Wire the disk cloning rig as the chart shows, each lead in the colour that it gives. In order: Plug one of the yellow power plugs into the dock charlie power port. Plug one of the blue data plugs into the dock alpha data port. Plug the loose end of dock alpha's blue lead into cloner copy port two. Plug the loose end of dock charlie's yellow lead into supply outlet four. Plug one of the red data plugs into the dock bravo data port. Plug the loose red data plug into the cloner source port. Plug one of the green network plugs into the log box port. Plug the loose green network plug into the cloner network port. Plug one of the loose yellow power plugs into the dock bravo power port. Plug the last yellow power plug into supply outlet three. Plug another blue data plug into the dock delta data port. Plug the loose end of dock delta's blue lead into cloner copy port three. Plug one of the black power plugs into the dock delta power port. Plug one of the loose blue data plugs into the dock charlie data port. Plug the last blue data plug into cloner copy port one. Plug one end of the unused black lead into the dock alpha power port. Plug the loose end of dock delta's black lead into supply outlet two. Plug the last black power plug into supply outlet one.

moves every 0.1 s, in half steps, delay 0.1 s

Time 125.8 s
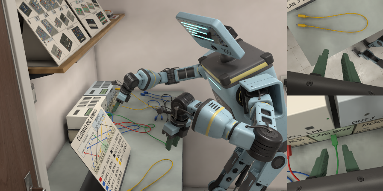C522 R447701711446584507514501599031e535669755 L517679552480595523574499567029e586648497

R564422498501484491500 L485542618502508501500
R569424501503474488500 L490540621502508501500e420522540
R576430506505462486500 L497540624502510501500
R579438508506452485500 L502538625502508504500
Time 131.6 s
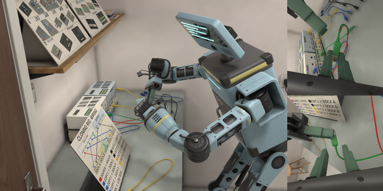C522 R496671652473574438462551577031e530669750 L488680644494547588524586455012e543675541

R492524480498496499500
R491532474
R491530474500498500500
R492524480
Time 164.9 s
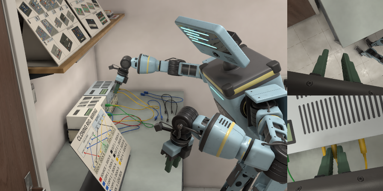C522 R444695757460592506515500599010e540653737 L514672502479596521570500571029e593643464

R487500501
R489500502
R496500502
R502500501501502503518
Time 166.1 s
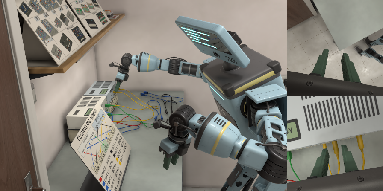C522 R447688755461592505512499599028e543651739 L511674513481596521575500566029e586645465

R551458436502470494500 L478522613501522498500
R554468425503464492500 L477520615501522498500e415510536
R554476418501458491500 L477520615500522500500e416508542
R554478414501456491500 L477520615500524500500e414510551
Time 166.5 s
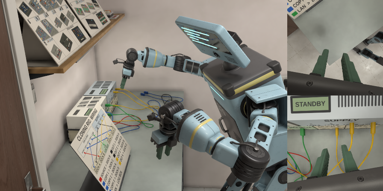C522 R458680740465594498487497599028e551648744 L506678538486596524585500552029e567647473

R554480411500456493500 L477522615501524498500e414512558
R555482409500454493500 L475522614501522498500
R556484407499454494500 L475520614502522501500
R556484407498454496500 L477520615502522501497
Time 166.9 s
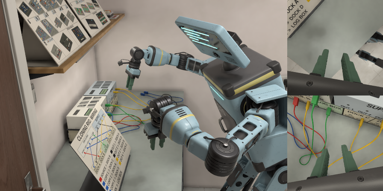C522 R470676720471595489455497589028e556647747 L501683563491596527593499537029e549650487

R555484409498452496500 L477522615502522501500
R555484409498452496500e502492501 L477522615502522501500e440508585
R551484411497456498500 L477520615504522501500e446504589
R548484419496460499500 L477520615504522501500
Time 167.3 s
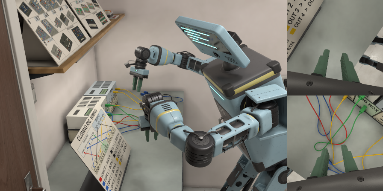C522 R481673701478595480428498570028e557645747 L496688588496596529598498521026e535652506

R539488432496466499500 L478522613502522501500
R529492450497474501500 L477522615502522501500
R516494472497486501500 L475520614503520502500
L476520612505520503500
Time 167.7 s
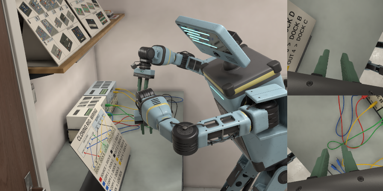C522 R488671690482595474417499555028e556645747 L491692612500595531600498505026e527654529

L477518608503520502500e485498606
R500500500 L479518602504520501500e492494604
L482514582504516501500
R500500500 L485510560503512502500
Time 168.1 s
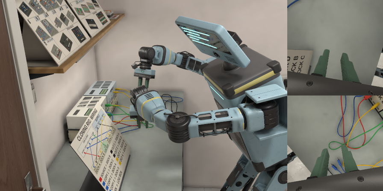C522 R488671690482595474416499555028e556646747 L487696634505594533600498490026e526654551

L490506532
L496502509
hold
hold
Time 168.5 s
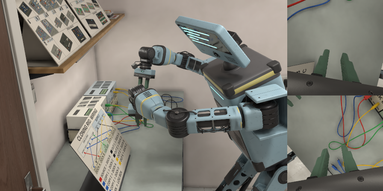C522 R488671690482595474417499555028e556646747 L486697638505594534599500488026e526654555

hold
hold
B500498498
B499493491
B498486482
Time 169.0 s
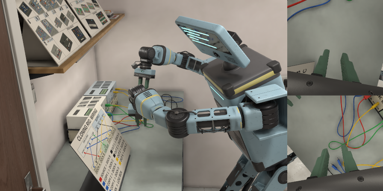C522 R489671692482595474417499556028e557646748 L486697639505594534599500487026e525654557

B497479473
B496473466
B495469460
B494467457
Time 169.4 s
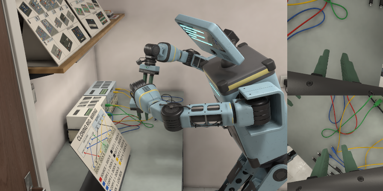C522 R497671715479595476423499564028e571646764 L490697663508594533597500477026e521654577

B494467457
B495469460
B496473464
B497478470
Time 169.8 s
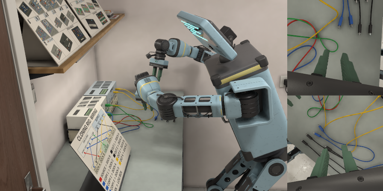C522 R512671742476595478431499573028e591646781 L498697691512594532594500466026e518654602

B498484478
B499490488
hold
hold
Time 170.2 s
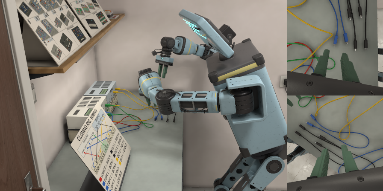C522 R517671751475595479434499575028e598646787 L502697701513594531592500462026e518654611

hold
hold
hold
R502500501 L504514505500500500492
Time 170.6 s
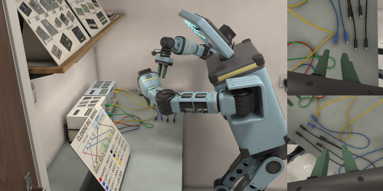C522 R517671750476595480434499575028e598646787 L501697700513594531592500462026e518654610

R501500498500498500500 L506532509500500500482
L508548513
L510552517500500500489
R500500500 L509546516
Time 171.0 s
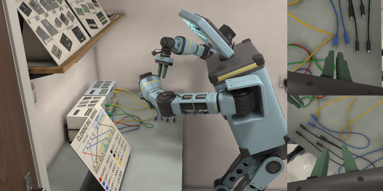C522 R517671750476595479434499575028e598646787 L503706703513594531592500462000e520658613

L508534510
L504516505
hold
L500500500
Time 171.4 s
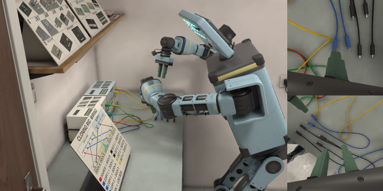C522 R517671750476595479434499575028e598646787 L504710704513594531592500462000e521661614

L500500500
hold
hold
hold
R499500497
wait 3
L500510500
L500522500500498500500
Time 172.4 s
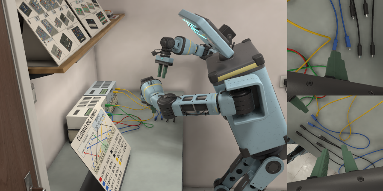C522 R517671750476595479434499575028e597646787 L504710704513594531592500462000e521661614

L500532500
L500534500501498498500
L500532500500498500500
L500524500500498500521
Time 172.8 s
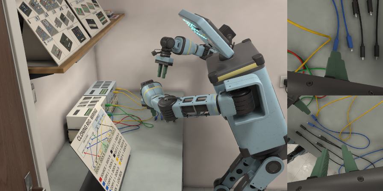C522 R517671750476595479434499575028e597646787 L504717704513594532593499463000e522665614

hold
hold
L500500500
L500502500
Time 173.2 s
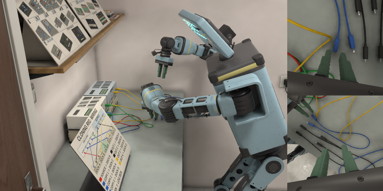C522 R517671750476595479434499575028e597646787 L504719704513594532593499464021e522666614

L502514504
L504524508
L504526508
L501520506
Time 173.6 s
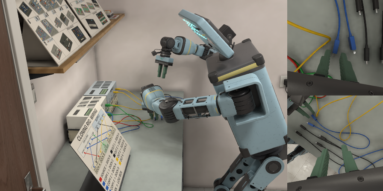C522 R517671750476595479434499575028e597646787 L505723705513594531593499464021e523667616

hold
L501504503
R499502502
L499504502500500500479
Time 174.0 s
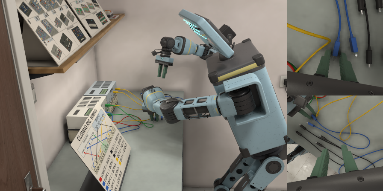C522 R517671749476595480434499575028e597646787 L505724706513594532593499464021e524668616

hold
hold
hold
L506504499
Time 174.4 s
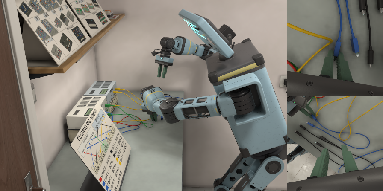C522 R517671750476595479434499575028e597646787 L504724706512594532593500464009e524668616

hold
hold
hold
R498504472496506502500 L503484499e494486498
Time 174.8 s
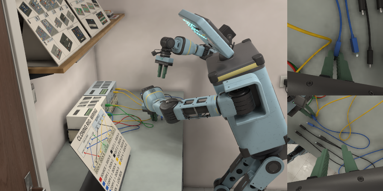C522 R517671750476595479434499575028e597646787 L504724706512594532593500464009e524668616

R493508439489512505500 L503462499e489476495
R484512414483516508500 L499438494502502501500e483470486
R475516403479520510500 L497428486508508503500e479472471
R461516398476522510500 L489430466517518507500
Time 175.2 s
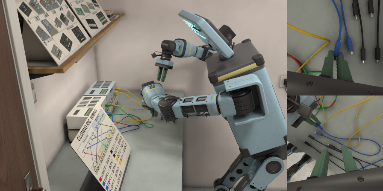C522 R514673733468591472442505582028e594648786 L505713705512593533592502462009e520662613

R450516400474522509503 L486442447526528511500
R447518396473522508500 L483460433531534514500
R451516394473522508500 L484468428535536519500
R463516387474520506500 L483476425536536522500
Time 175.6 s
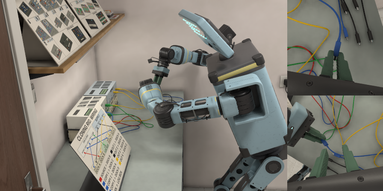C522 R503677711458582461456519588031e581655782 L501703692512585551580522444009e515665590

R475514381474520506500 L483480425536536525500
R500516376474518506500e449536468 L482486424537534528500e514532388
R523516378472518505500 L483488423537534530500
R539516383472516505500 L483488423538532533500
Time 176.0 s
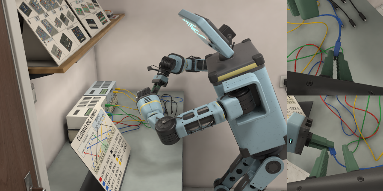C522 R502680685449571452466535587031e569663774 L497699675511571569556553436009e517672566

R537516392473514504500 L483488423537530535500
R518518406479512503500 L482490424534526535500
R495520422482510502500 L481490432532522534500
R482524444487506501500 L485492444527516528500
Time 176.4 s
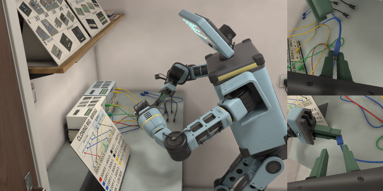C522 R507684664443561445473549583031e561675763 L494697659509554583527579445009e527680548

R479524466 L491494457520512521500
R486514485 L496496478511508512500
hold
hold
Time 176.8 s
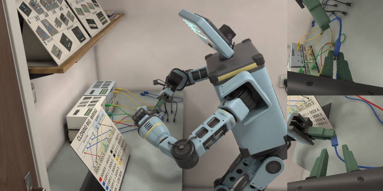C522 R504687660443560444474551582031e559679759 L492696653509547588516586452009e531683543

R502500501
hold
hold
R492510490500502500500
R485520480
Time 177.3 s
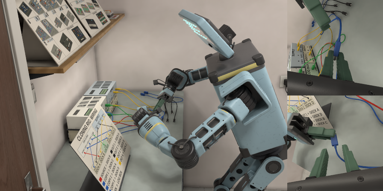C522 R504687660443560444474551582031e558680758 L492696653509547588516586452009e531683543

R479526474498502499500
R477526477e486512478
R482520483e490506483 Le498494496
R489512488
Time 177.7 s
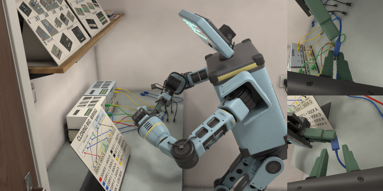C522 R499693655443560445475552582031e556683754 L492696653509547588516586452009e530683543

R495506494
L501502498500500500500
L500500500
R500498500500500500469
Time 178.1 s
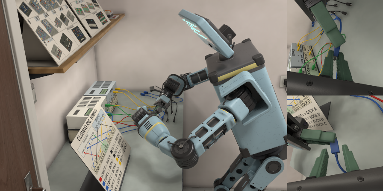C522 R498694654442560444475552582031e555683753 L492696653509547588516586452009e530682542

hold
hold
hold
hold
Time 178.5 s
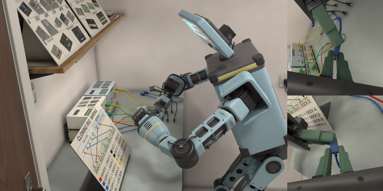C522 R498694654442560445475552582016e555683753 L492696653509547588516586452009e530682542

R500500500
hold
hold
L500500500500500500517
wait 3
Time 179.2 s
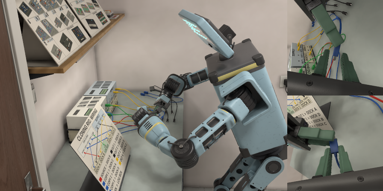C522 R498694654442560444475552582016e555683753 L492696653509547588516586452026e530682542

L498496492
L498486474
L497478452496496495500
L496474432490490486500
R494498515503502499500 L498474418485482475500
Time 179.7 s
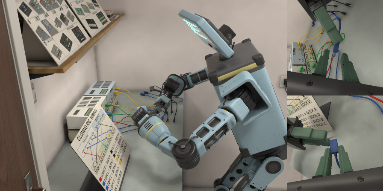C522 R498694654442560444475552582016e555683753 L492692646508549587519585450026e533679536

R487496544507506500500 L500476415482474470500
R476492578511510502500 L500478415478470468500e523448441
R465488604513512502500 L503480415476466464500e523444445
R459488620516514501500 L503482415476464464500e527448450
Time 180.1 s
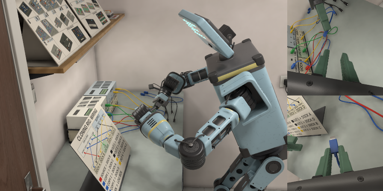C522 R494693665439562451479547586016e560678761 L491687628504559580547570446026e538668523

R461488624518514502500 L503484415476462464500
R467486623518514502500 L503482415478460465500
R471488623519514501500e542458545 L503484415478456465500
R471486623519514501500e539458542 L502484416478454468500
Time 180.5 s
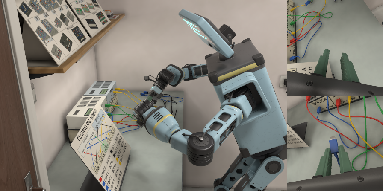C522 R487690692434567466488535593016e569669772 L492683609499572570577545455026e545659514

R472488622518514502500e540464534 L502484416479454471500
R472488622516514501500e538470529 L503484415480454472500
R471486623518514502500e533472523 L503482415479452474500
R471488621519514501500e526476518 L503484415480450476500
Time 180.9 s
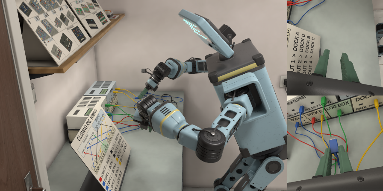C522 R481687719431570482497523597016e577662778 L493680591493582557596521481026e552652508

R469488619518514502500e520480514 L503484415481448478500
R467490616516514501500e513484509 L503482415483446479500
R465498612516514501500e507490505 L503482415484446481500
R461510599516514501500 L502482416484448484500
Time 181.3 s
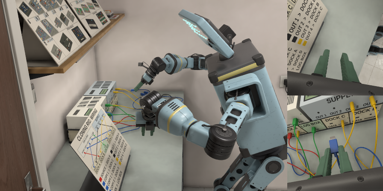C522 R474685744429570498507510599016e580658781 L493676572488590541598504518026e559646504

R457536577514512500500 L501484421485450487500
R453558548510508500500 L501486431487456491500
R453570523504504501500 L501488445490464493500
R457574509502502501500 L500492464493476495500
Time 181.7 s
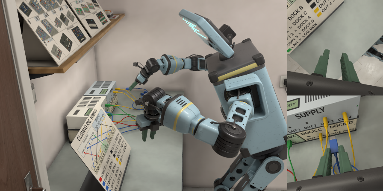C522 R465694759429570509514501599016e575662777 L494673556484595527586500551026e564644501

R461572505 L501496484
R463564501502500501500 L499500497500498500500
R467556502
R473542501
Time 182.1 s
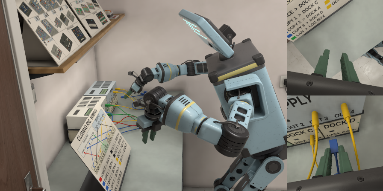C522 R456708760429570510515501599016e569669772 L494672553484596524582500557026e565644501

R481528499 L500500500
R487514498e487500494
R494506501
hold
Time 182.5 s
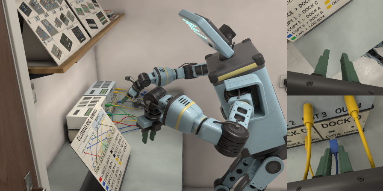C522 R452714760429569510515500599016e566670770 L494672553484596524582500557026e565644501

hold
hold
hold
R493500500498500499500
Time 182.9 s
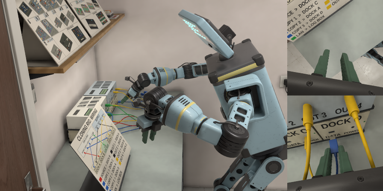C522 R452714760429569510515501599016e566670770 L494672553484596524582500557026e565644501

R483500500
R479500503
R481500504501500498500
R481500504
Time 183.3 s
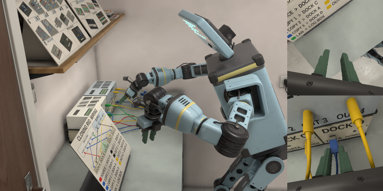C522 R449714761429570510515501599016e563670768 L494672553484596524582500557026e565644501

R479500503
R478500504
R478500504
R481500504
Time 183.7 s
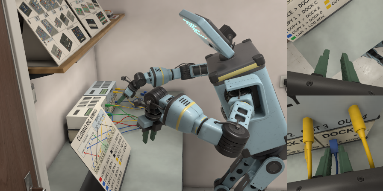C522 R447714761431571510515501599016e560670766 L495672553483596524582500557026e565644501

hold
hold
R483500503
R492500502
R500500500
